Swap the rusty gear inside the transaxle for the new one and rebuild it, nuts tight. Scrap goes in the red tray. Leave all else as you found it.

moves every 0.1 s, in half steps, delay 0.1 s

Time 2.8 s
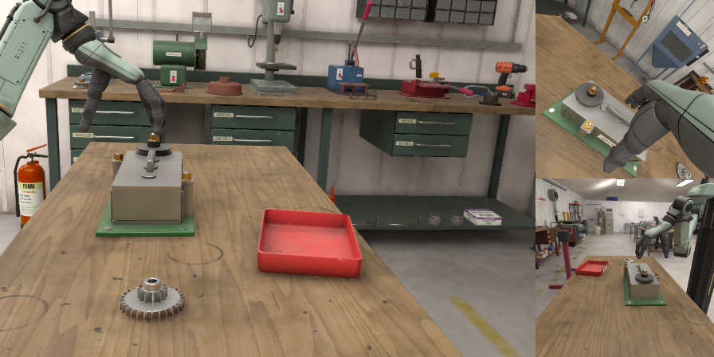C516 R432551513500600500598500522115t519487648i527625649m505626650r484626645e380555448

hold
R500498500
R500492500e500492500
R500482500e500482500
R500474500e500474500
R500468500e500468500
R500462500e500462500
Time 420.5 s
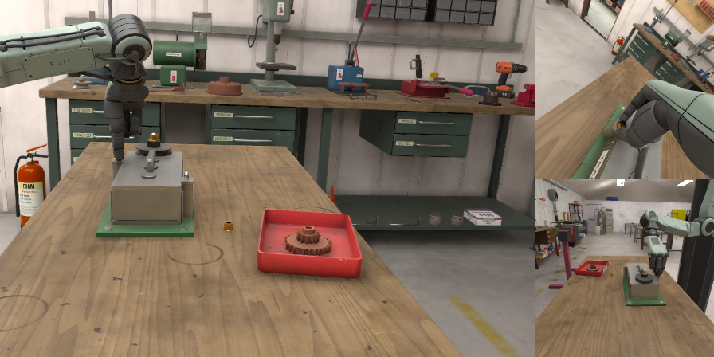C516 R427567526499600499481500598002t519541648i522571650m508553586r487549576e359518465

R498498501499576498500m500500496r500500497
R500498500499570498500m500500496r500501497
R500498500501566498500
R498498501501560498500m500500496r500501497
R498498501499556498500
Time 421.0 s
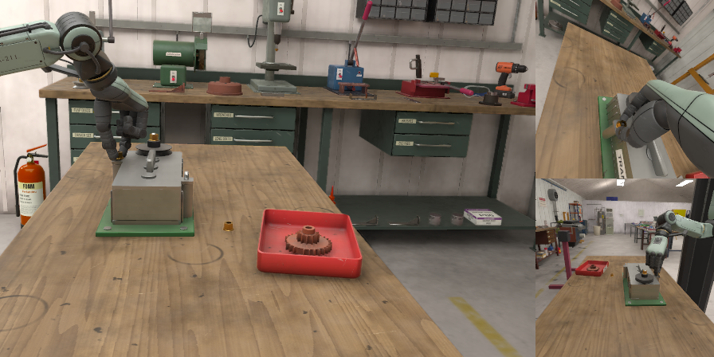C516 R427567526499600500549500587002t519541648i522571649m508553580r487550571e341520457

R500498500499554498500t503510497m500500497r500501497
R500498500499552498500m500501498
R500498500500552500500
R500498500500552500500
R498498501499552498500
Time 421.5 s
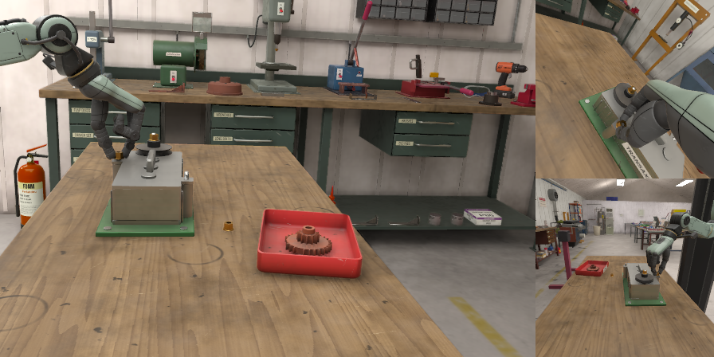C516 R427567526499600500586500552003t520541648i522571649m508554576r487551568e337520453

R498498501499554498500
R500498500500556500500
R501498502500560500500
R501498502498566501500
R501498502498572501500
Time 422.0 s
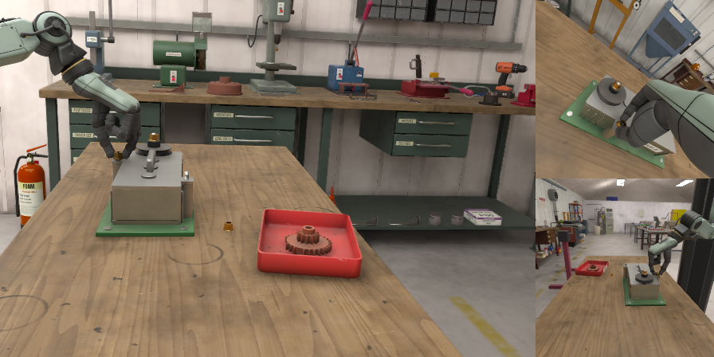C516 R427567526500600500600500501003t520541648i522572649m508554576r487551568e341520456

R501498502500576500500
R500498500500580500500
R500498500499584502500
R501498502499582502500
R501498502499550502500
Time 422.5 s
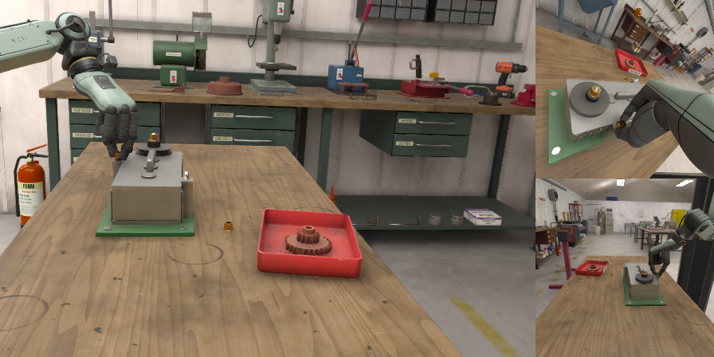C516 R427567526501600500575500434003t520541648i522571649m508554576r487551568e352518472

R500496500499518502500
hold
hold
hold
hold
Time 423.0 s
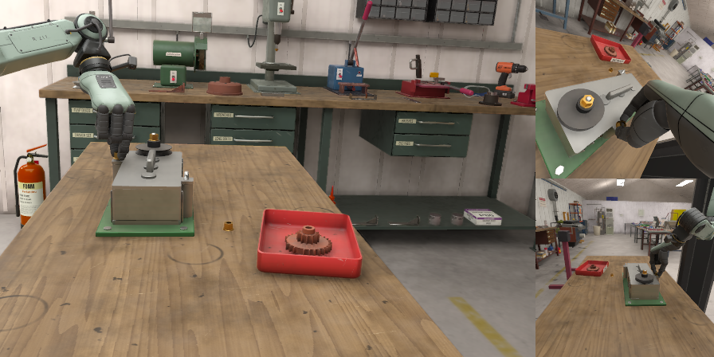C516 R427567526500600500558500418003t520541648i522571649m508554576r487551568e356517479

R500496500
hold
hold
R500496500500496500500t501505499i501495499
R500496500500490500500t499500500i500499500
R500496500502484499500t500499500i500501500
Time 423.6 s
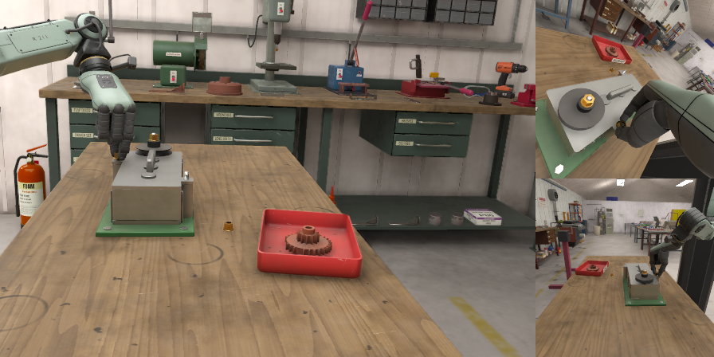C516 R427567526500600499560500420004t520541648i522572650m508554576r487551568e356517478

R500498500502476499500
R500500500500452500500t501499500i500501500
R500502500500428500500i500501500
R498502499500418500500t500497500i499503500
R498500499500420500500
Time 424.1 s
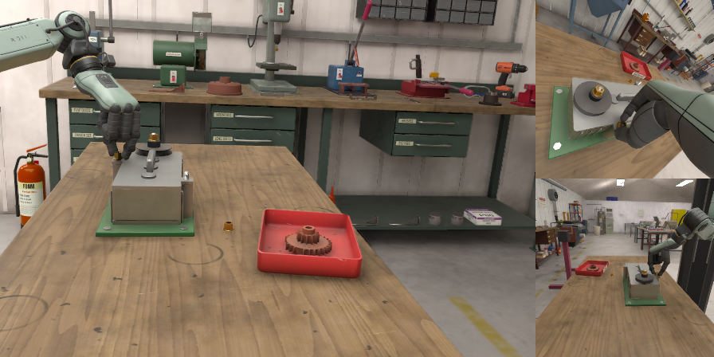C516 R427566527499600500588500453007t520539648i522574650m508554576r487551568e350519469

R499500498502424499500
R500500500502430499500t500498500i500501500m500498504r500499504
R500500500501436498500i500501500m500499504r500498507
R499500498502440499500t500498500i500502500m500499509r500497508
R499500498502444499500r500499507
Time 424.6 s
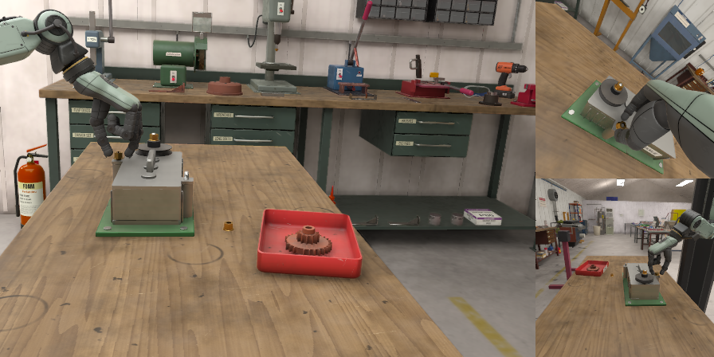C516 R427566526500600499598500519011t520535648i521577650m508553580r487549573e340520456

R499502498502446499500
R500502500502448499500m500500503r500500503
R500500500502450499500m500500503
R500500500500450500500r500500501
R500500500500450500500m500500502
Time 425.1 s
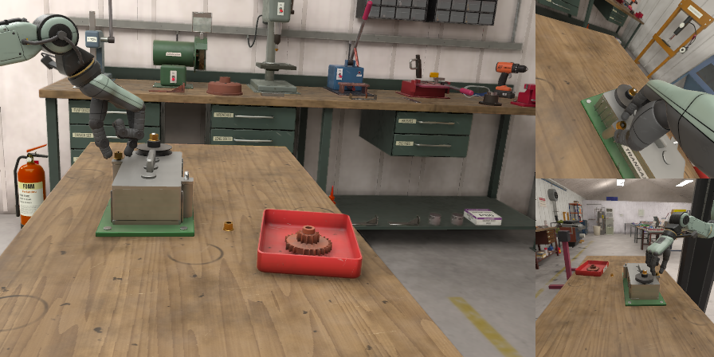C516 R427566526500600500577500564012t520534648i521579650m508552588r487548579e337520454

R500500500500448500500
R502500499500444500500
R501500498501440502500
R502500499501434502500
R500500500498428501500
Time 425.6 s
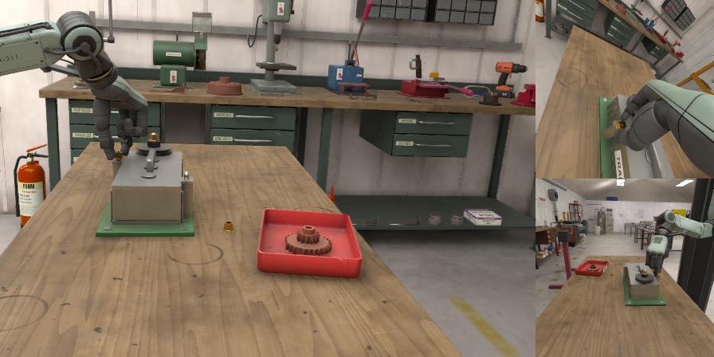C516 R427566526500600500534500594012t520534648i521579650m508552589r487548580e343520458

R500500500498424501500
R500500500499418502500
R500500500499414502500
R502500499498412501500
R500500500498416501500
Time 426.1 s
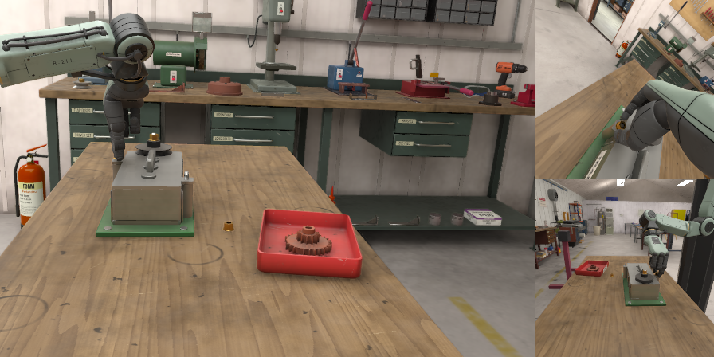C516 R427566526501600500459500591012t520534648i521579650m508552589r487548580e363517466

R498500501499446502500
hold
hold
hold
hold
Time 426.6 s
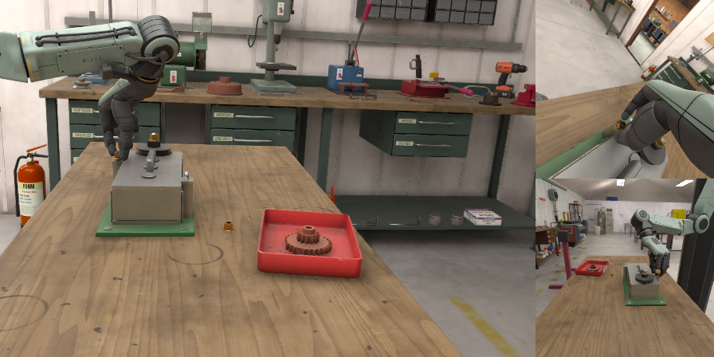C516 R427566526500600500432500574012t520534648i521579650m508552589r487548580e373514472

hold
R502502499
R502502499
R500502500
hold
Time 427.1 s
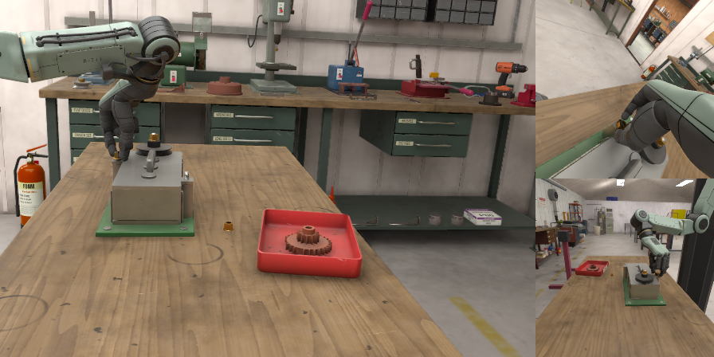C516 R427567526500600500433500574012t520534648i521579650m508552589r487548580e374514472

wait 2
Rt500502500i500497500
R500500500500504500500t499505500i500494500
R500498500500506500500t500509500i500496500
R500498500500506500500t500503500i501495500
R498500501500510500500t500503500i501496500
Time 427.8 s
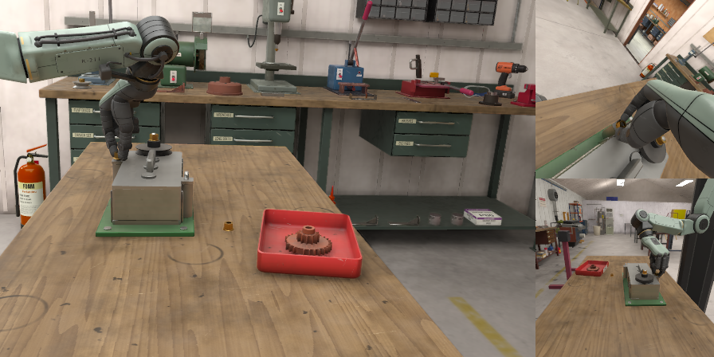C516 R427567526500600500435500576004t520540648i521574650m508552589r487548580e373514471

R498500501500520500500t500499500i500499500
R499500498500548500500t500505499i500497499m500500499r500500499
R499500498500576500500t502510497i501492497m500500496r500500496
R498500499500586500500t502513496i502489496
R498500501501586498500t502511497m500500496r500500496
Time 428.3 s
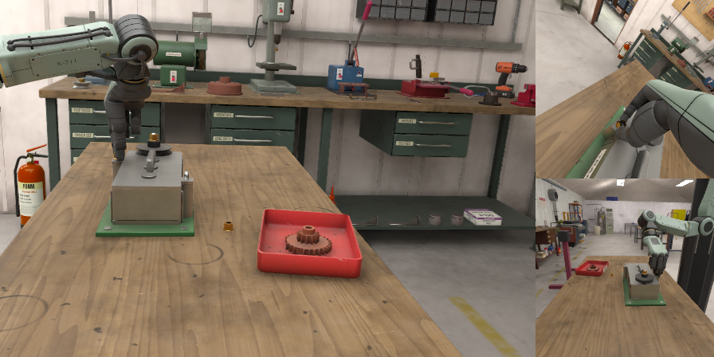C516 R427567526499600499473501596002t519541648i521572650m508552587r487548577e364517467

R498500501501582498500t502511497i502489497m500500496r500500497
R498500501499578498500m500500496r500500497
R498500501499570498500m500500496r500501497
R498500501501564498500m500500496r500501497
R498500501501560498500
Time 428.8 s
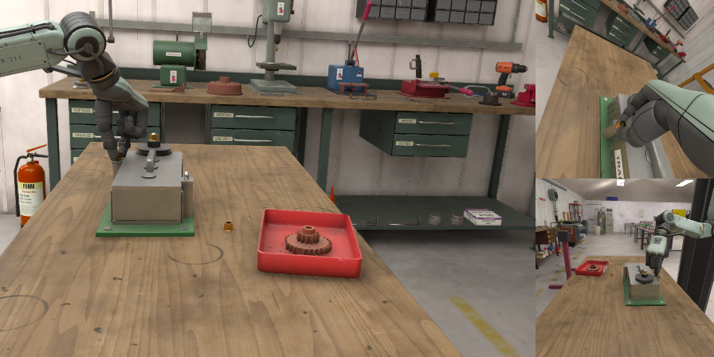C516 R427567526499600499544501590002t519541648i522571650m508552581r487549572e344520459

R498500501499556498500t503512497m500500497r500501497
R499500502500554500500
R499500502500552500500m500501498r500501498
R499500502499552498500
R499500502499552498500i501489496m500501499r500502499
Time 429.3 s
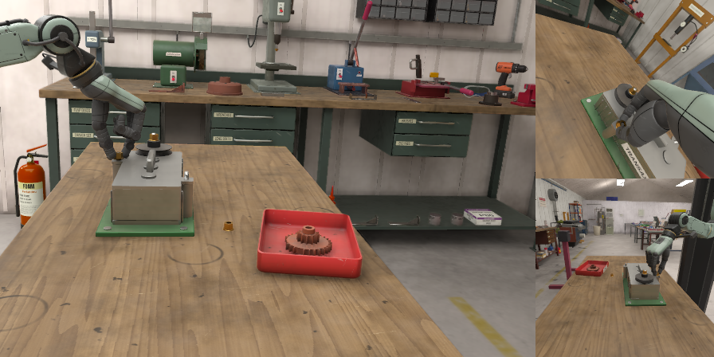C516 R427567526499600500583501556002t519541648i522571650m509553577r487550568e337520454

R499500502499552498500
R499500502500554500500
R501500502500558500500
R501500502498562501500
R501500502498566501500
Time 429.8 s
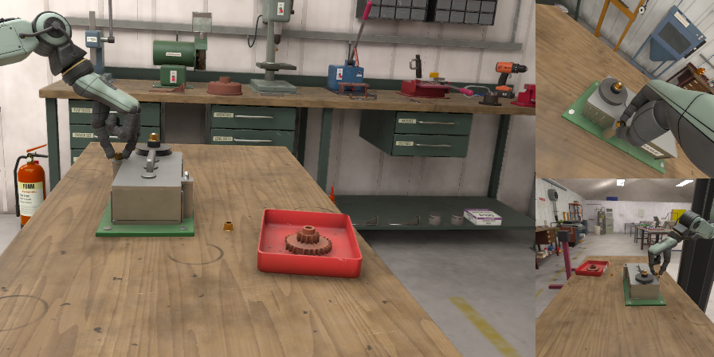C516 R427567526500600501600500507002t519541648i521571650m509554576r487552568e339520455

R501500504498570501500
R501498504498576501500
R501498502498582501500
R501500502498586501500
R501498504498582501500
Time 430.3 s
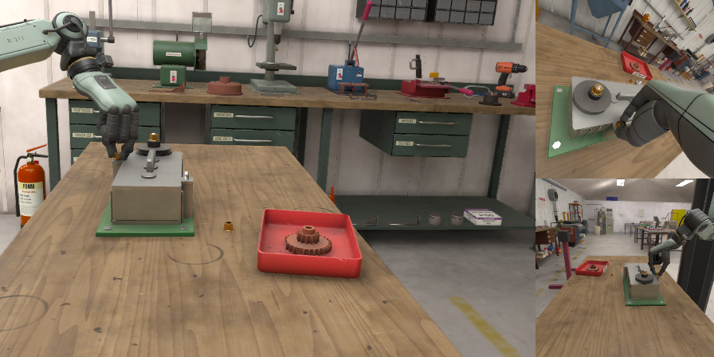C516 R427567526500600501580500440002t519541648i521571650m509554576r487552568e349519468

R501498502498550501500
R502498501498518501500
hold
hold
R501500502501496502500t503509498i501492498
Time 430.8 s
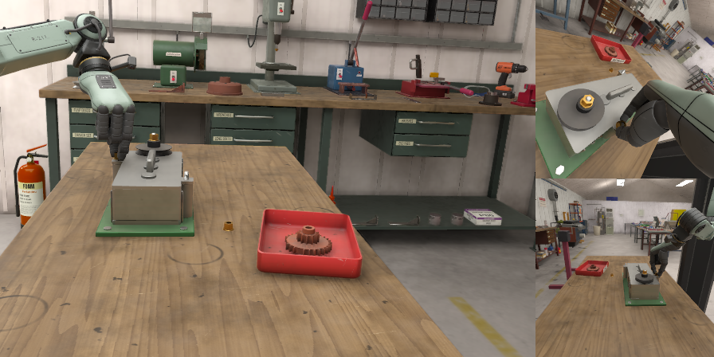C516 R427567526501600500558500419002t519541648i521571650m509554576r487552568e356517478

R502500501501490502500t501503499i501497499
R502500499500484500500t500499500i500500499
R500500500499476498500i500501500
R501500502500452500500t500499500
R500500500500426500500i500501500
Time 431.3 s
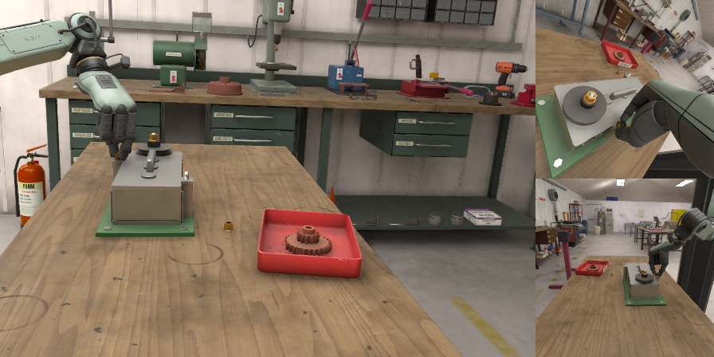C516 R427567526500600500571500429005t519540649i521573650m509554576r487552568e354517476

R499500498500418500500t500497500i500502500
R498500499500420500500t500494500i499505500m500499503r500498503
R498500499502426499500t500494500i499505500m500500505r500497507
R500500500502430499500t500496500i499503500m500497507r500497508
R500500500501434498500t501499500m499499508r500499507
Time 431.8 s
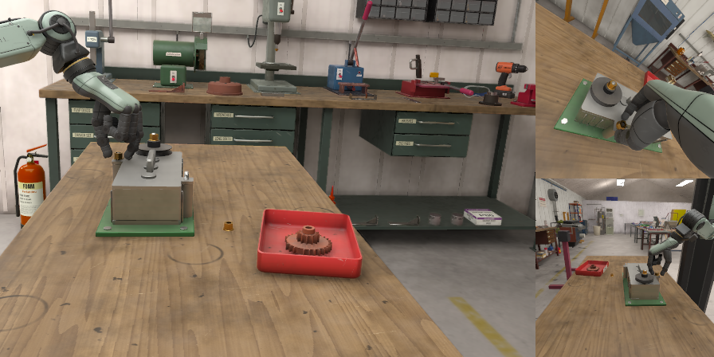C516 R427567526499600499600501495014t519533649i520579650m509553580r487549573e343520459

R500500500501440498500m499501505r500499505
R499500498502444499500t500501500m500502504
R499500498502448499500t500501500m500500503r500500502
R500500500502450499500m500500503
R500500500500450500500
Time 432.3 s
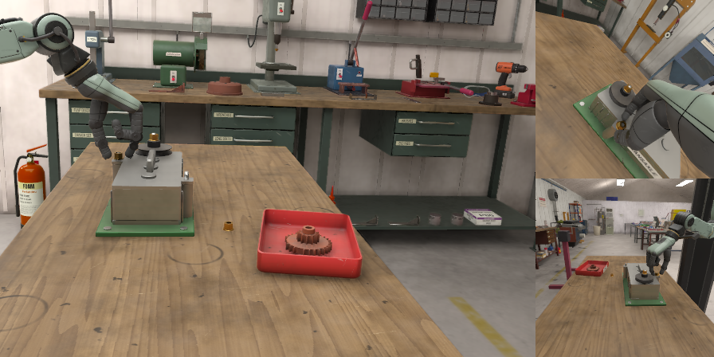C516 R427567526500600500588500547013t519534649i520579650m508552588r487548579e337520453

R500500500500450500500
R500500500500448500500m500500501
R502500499501446502500
R502500499501444502500
R500502500500440500500
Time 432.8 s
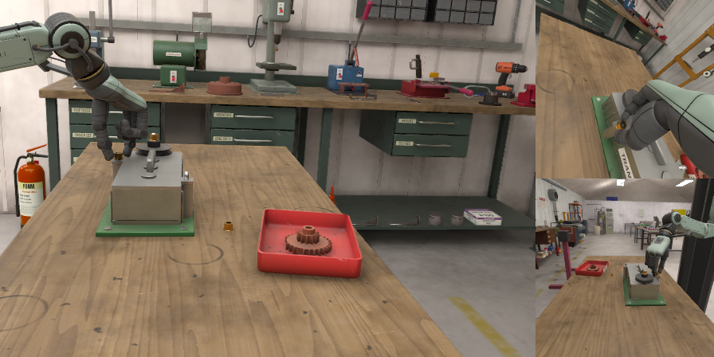C516 R427567526500600500555500584013t520534649i520579650m508552589r487549580e339520456

R500500500500434500500
R500500500500428500500
R502500499498424501500
R502500499499420502500
R500500500499414502500
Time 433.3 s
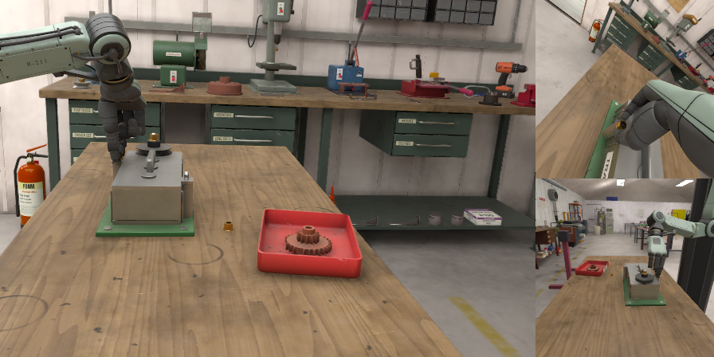C516 R427567526501600500491500600013t520534649i520579650m508552589r487549580e353519462

R500500500499410502500
R500500500498416501500
R500498500498448501500
R498500501499482502500
R498500499
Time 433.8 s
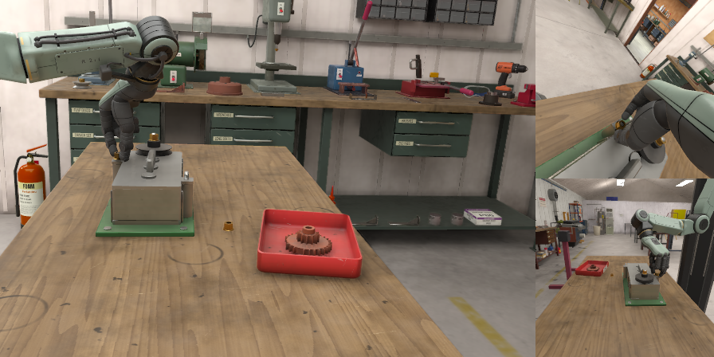C516 R427567527500600501432500574013t520534649i520579650m508552589r487549580e373514472

R499500498498500501500
hold
Rt500502500i500499500
R500500500500502500500t500505500i501495500
R500500500500504500500i501492500
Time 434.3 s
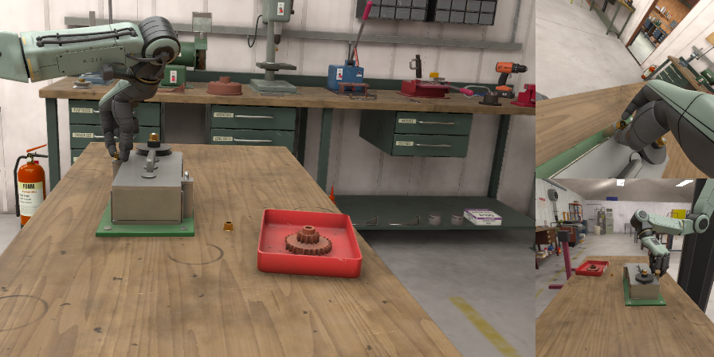C516 R427567526500600500432500574012t520535649i520579650m508552589r487549580e374514472

R498500499500506500500t500504500i501495500
R498500501500508500500t500504500i500495500
R500500500500510500500t500504500
R500500500500518500500t500502499i500498499
R500500500500548500500t500506498i501494498m500500498r500500498
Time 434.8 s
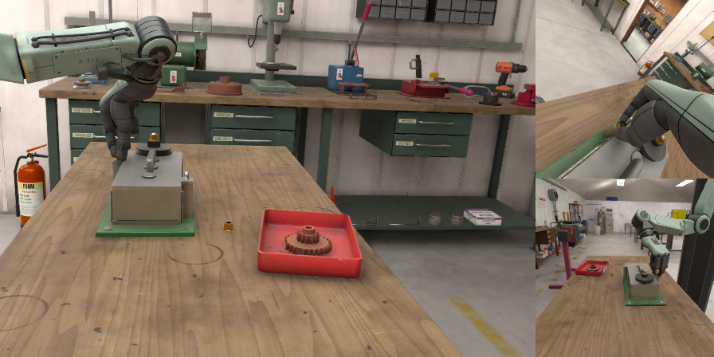C516 R427567526500600500438500579004t519540649i521572651m508552589r487549580e372514471

R500500500500576500500t501511496i502489496m500500496r500500496
R498500499499586498500t501512496i502489496
R498500499501586498500i502488497m500500496r500500496
R498500501501582498500t502511497m500500496r500500497
R500498500499576498500i502488496m500500496r500500497
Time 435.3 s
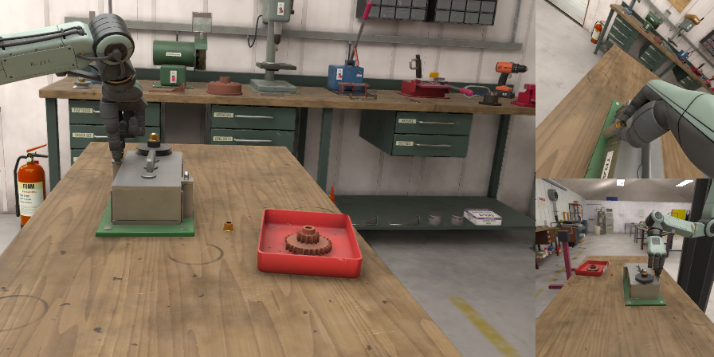C516 R427567526499600500505500600002t519541648i522571650m508553585r487549575e355519463

R500500500499570498500m500500496r500501497
R498500501501564498500
R498498501501560498500m500500496r500501497
R498498501499556498500
R498498501500554500500m500501497r500501497
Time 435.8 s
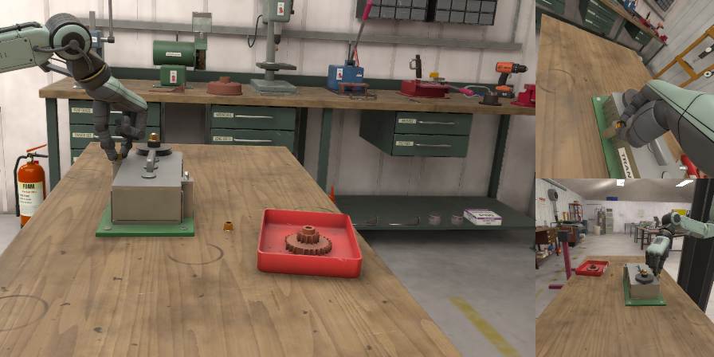C516 R427567526500600500563500578002t519541648i522571650m508553579r487550570e339520456

R498500501500552500500
R500498500499550498500
R498498501498550499500
R499498502498552501500
R501500502500554500500
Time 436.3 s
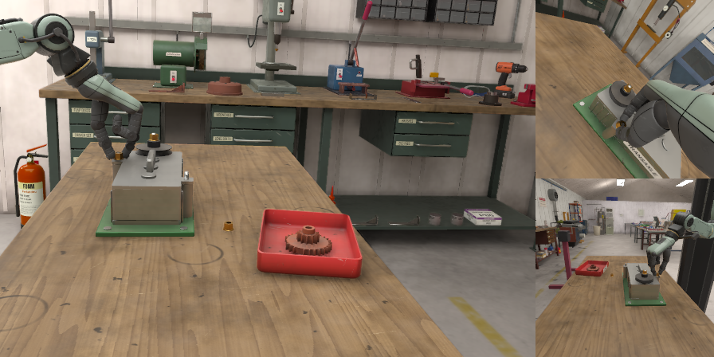C516 R427567526500600500592500539003t519541648i522571650m508554577r487551568e337520453

R500498500499556498500
R499498502498560501500
R499500502498566501500t503512497i501489497m500500499r500501499
R501498502498572501500
R501498502498578501500
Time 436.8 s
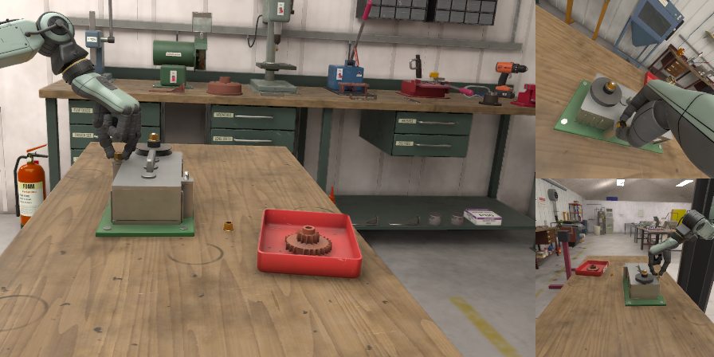C516 R427567526500600501598500482003t519541648i522571650m508554576r487551567e342520458

R501500502498580501500
R501500502499584502500
R501498502499580502500
R501498502499550502500
R501498502499518502500
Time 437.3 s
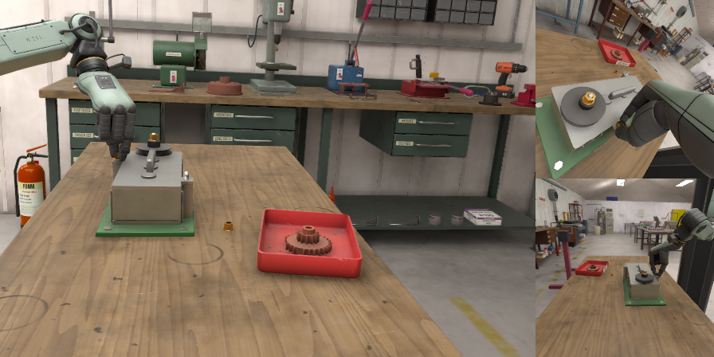C516 R427567526501600500561500421003t519541648i521571650m508554576r487552567e354517476

hold
hold
R501500502500496500500t502506498i501494498
R501500502500492500500t499500500i500499500
R500498500500484500500t500499500i500501500
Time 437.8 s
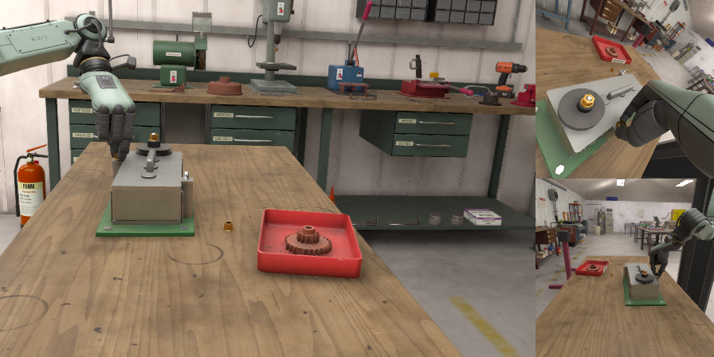C516 R427567526501600500560500420003t520541648i521571650m508554576r487552567e356517478

R500500500500474500500t500499500
R500500500501450502500t500499500i500501500
R500500500501428502500t500499500
R498500499500420500500t500496500i499505500m500500501r500500501
R498500499499420498500t500495500i499506499m500500502r500498506
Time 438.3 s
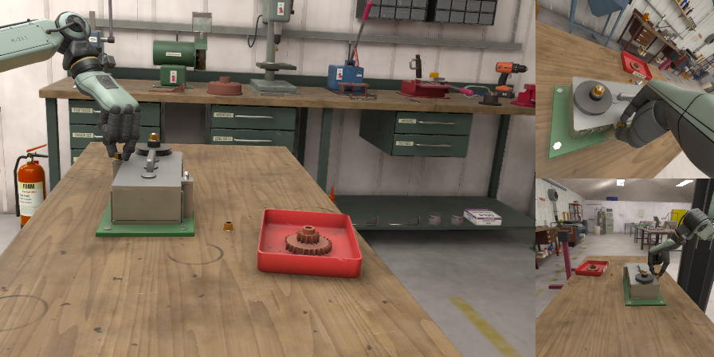C516 R427567527499600500588501453007t519538649i521574651m508554576r487552567e350519469

R499500498501424498500m500499508r500496508
R500500500502430499500i500502500m500499506r500497508
R500500500502436499500m500499509r500499506
R500500500502440499500i500499500r500500504
R499500498502444499500m499500506r500500503
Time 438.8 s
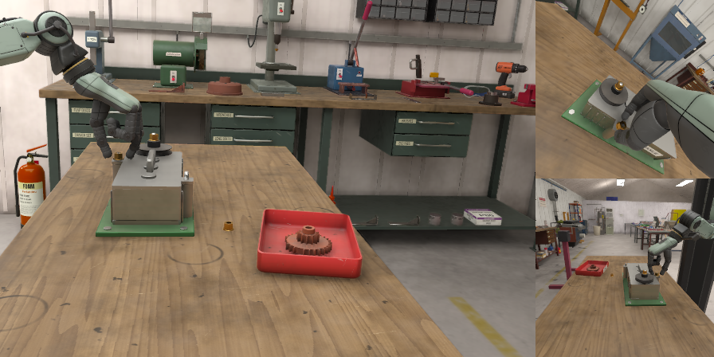C516 R427567526500600499598500519013t519534649i521580650m508552585r487548577e340520456

R499502498502446499500
R500500500502448499500
R500500500500450500500
R500500500500450500500
R500500500500450500500
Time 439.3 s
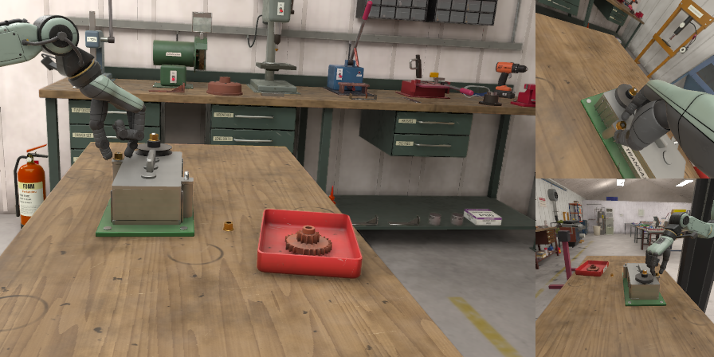C516 R427567526500600500577500564013t519534649i521579650m508552589r487548579e337520454

R501500498500448500500
R501500498501444502500
R500500500501440502500
R500500500500434500500
R502502499500428500500
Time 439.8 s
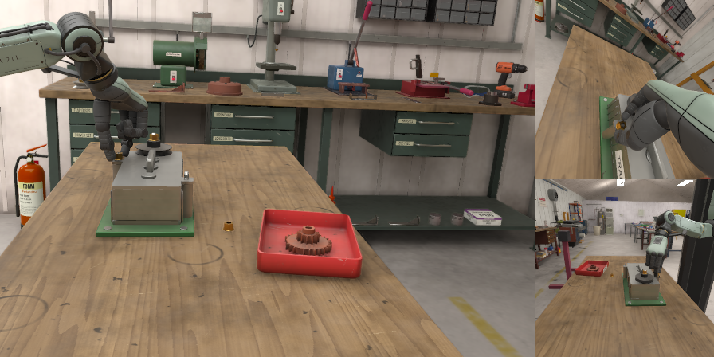C516 R427567526500600500534500594013t519534649i520579650m508552589r487548579e343520458

R502500499498424501500
R500500500499418502500
R500500500499414502500
R500500500499412502500
R500500500498416501500
